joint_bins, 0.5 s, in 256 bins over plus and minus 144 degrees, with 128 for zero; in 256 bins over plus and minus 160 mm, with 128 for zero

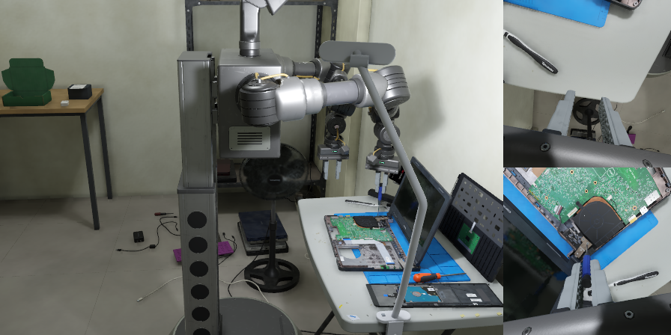R joints 96 -12 -123 76 -57 13 -60, 511 43 134, 1 0 -100, -87 50 -1, 11. L joints 86 31 -113 128 -72 -18 97, 373 216 115, 0 0 -100, -100 -4 0, 33. Torso joints 726. Base. Camera 0 -1473 803, 4 93 -36, 100 -4 1

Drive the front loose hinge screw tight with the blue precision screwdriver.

127 128 128 127 128 129 75 1 128 128 128 128 128 128 128 77 130 128 128 128
